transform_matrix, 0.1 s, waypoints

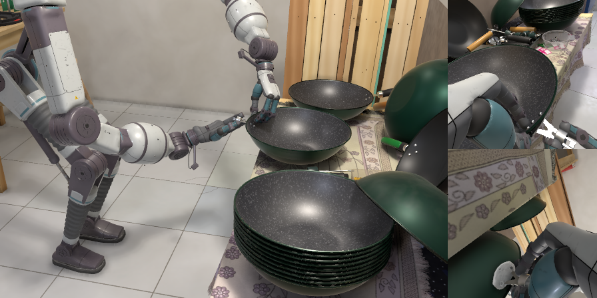R 619 90 632, 80 -22 56, 31 95 -7, 17, tips 22 39 152, 30 75 154, 6 77 154. L 680 118 648, -31 -21 -93, -77 63 11, 6, tips 21 -46 152, 29 -73 154, 6 -71 154. Base. Camera 923 -1478 1347, -20 87 -46, 97 23 2
right matrix: 0.521 0.308 0.796 0.619 -0.230 0.949 -0.217 0.090 -0.822 -0.070 0.565 0.632; gripper: 0.017; thumb: 0.022 0.039 0.152; index: 0.030 0.075 0.154; middle: 0.006 0.077 0.154
left matrix: -0.565 -0.766 -0.307 0.680 -0.746 0.633 -0.207 0.118 0.352 0.112 -0.929 0.648; gripper: 0.006; thumb: 0.021 -0.046 0.152; index: 0.029 -0.073 0.154; middle: 0.006 -0.071 0.154
base: 0.000 0.000 0.000

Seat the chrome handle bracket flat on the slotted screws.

right matrix: 0.527 0.275 0.804 0.621 -0.226 0.957 -0.179 0.087 -0.819 -0.087 0.567 0.633; gripper: 0.002; thumb: 0.021 0.054 0.148; index: 0.029 0.068 0.152; middle: 0.007 0.068 0.150
left matrix: -0.553 -0.770 -0.317 0.678 -0.752 0.626 -0.207 0.119 0.358 0.124 -0.926 0.648; gripper: 0.000; thumb: 0.023 -0.060 0.147; index: 0.029 -0.064 0.151; middle: 0.006 -0.064 0.151
